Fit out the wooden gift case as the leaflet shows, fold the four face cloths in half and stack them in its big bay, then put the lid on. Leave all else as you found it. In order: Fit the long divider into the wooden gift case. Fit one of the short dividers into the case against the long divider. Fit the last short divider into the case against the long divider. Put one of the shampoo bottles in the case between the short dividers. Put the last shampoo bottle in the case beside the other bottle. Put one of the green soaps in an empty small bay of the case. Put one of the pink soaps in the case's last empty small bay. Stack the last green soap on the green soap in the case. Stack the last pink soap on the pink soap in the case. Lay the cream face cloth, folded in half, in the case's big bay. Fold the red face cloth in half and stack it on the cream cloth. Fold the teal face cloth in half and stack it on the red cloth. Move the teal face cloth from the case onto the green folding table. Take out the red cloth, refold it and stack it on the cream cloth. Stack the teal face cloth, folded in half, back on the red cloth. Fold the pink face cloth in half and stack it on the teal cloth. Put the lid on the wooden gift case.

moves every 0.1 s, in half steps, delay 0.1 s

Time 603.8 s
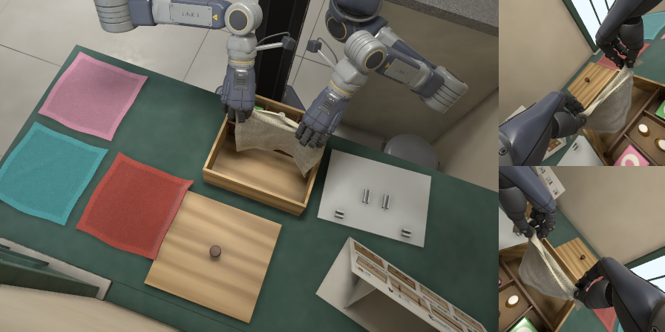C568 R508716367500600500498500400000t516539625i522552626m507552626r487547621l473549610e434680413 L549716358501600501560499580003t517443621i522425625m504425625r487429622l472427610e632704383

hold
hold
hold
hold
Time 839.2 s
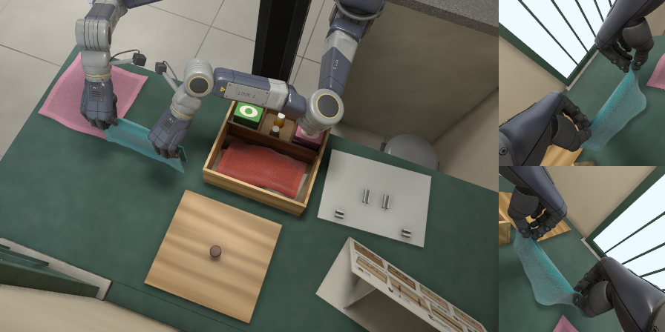C568 R424735369499600499495499400002t515530624i520547625m502547625r487547622l472549610e409725459 L460735353499600498568502573000t516469624i521454624m506453625r487453621l472451609e555704365

R516452504e493470489 L517452508
R516458504e496472485 L515458506500498502500
R514462503500498502500 L513462505
R512468503 L512470503
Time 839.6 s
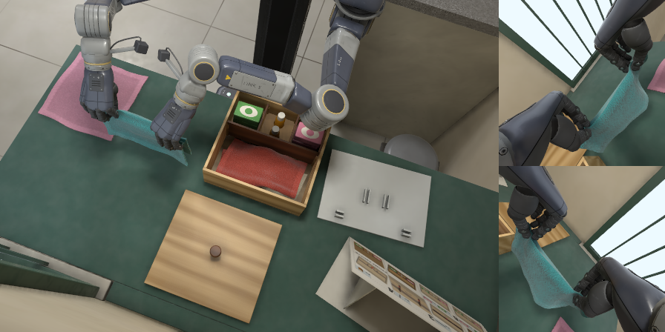C568 R426725369499600498495498400002t515530624i520547625m502547625r487547622l472549610e408719456 L463726354499600497567503574000t516469624i521454624m506453625r487453621l472451609e556700365

R508476503 L510476503
R506488503 L508488503
R504496502
L502498502
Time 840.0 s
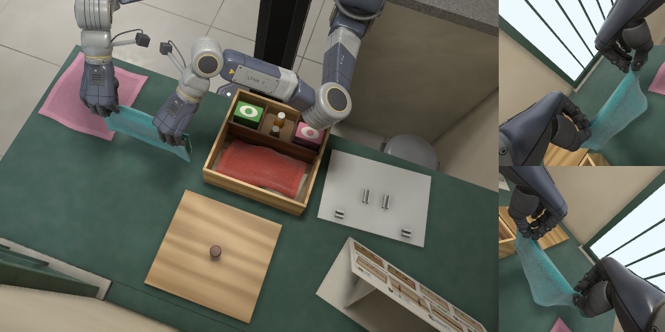C568 R428721369498600498496498400002t515530624i520547625m502547625r487547622l472549610e408717455 L464722355499600497567503574000t516469624i521454624m506453625r487453621l472451609e556699365

L502498502498500500500
hold
hold
hold
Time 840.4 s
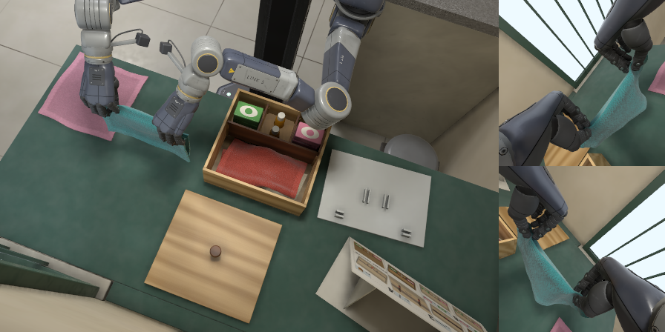C568 R428721369498600498496498400002t515530624i520547625m502547625r487547622l472549610e408717455 L464722355499600496567504574000t516469624i521454624m506453625r487453621l472451609e556698365

hold
hold
hold
hold
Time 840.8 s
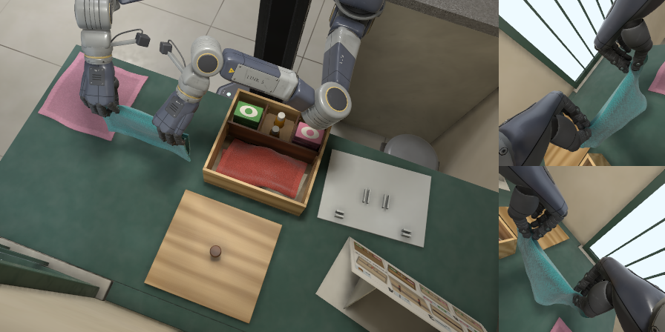C568 R428721369498600498496498400002t515530624i520547625m502547625r487547622l472549610e408717455 L464722355499600496567504574000t516469624i521454624m506453625r487453621l472451609e556698365

hold
hold
hold
hold
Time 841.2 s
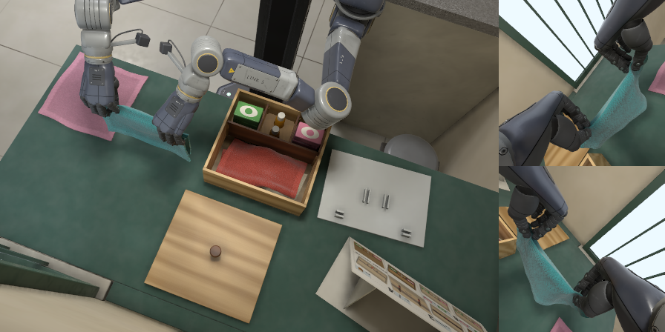C568 R428721369498600498496498400002t515530624i520547625m502547625r487547622l472549610e408717455 L464722355499600496567504574000t516469624i521454624m506453625r487453621l472451609e556698365

hold
hold
hold
R514498500 L516498502
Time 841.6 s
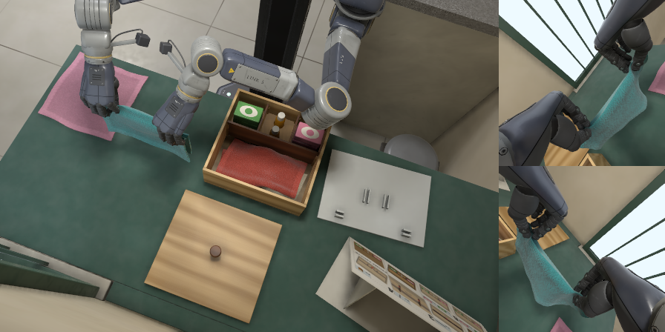C568 R428721369498600498496498400002t515530624i520547625m502547625r487547622l472549610e408717455 L464722355499600496567504574000t516469624i521454624m506453625r487453621l472451609e556699365

R526496499 L528498501500498500500
R538496500500498500500 L540496500
R546496499 L548496499
R555496498498498500500 L554496500502498500500
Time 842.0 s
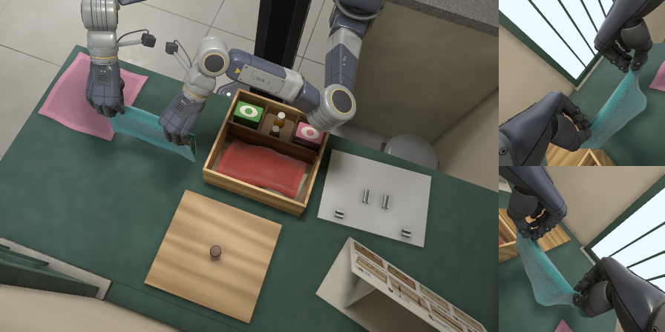C568 R433721369499600498497498400002t515530624i520547625m502547625r487547622l472549610e408717452 L470721355499600496567504574000t516469624i521454624m506453625r487453621l472451609e562700363

R559494496e505488476 L560496501e551502493
R563494497500498500500e505484472 L564496499500498498500
R567494497e508486467 L566494499
R569496497500498500500e510488463 L568494499500498500500
